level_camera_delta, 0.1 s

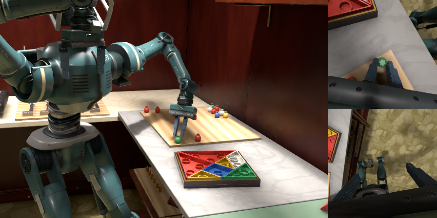R -221 201 1087, 0 100 0, -66 0 -75, 110. L 78 545 1575, -17 90 -39, -91 1 42, 21. Base. Camera 600, 1 27 96, 100 -3 0

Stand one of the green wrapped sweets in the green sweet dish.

L500503500500500500500 B500500500
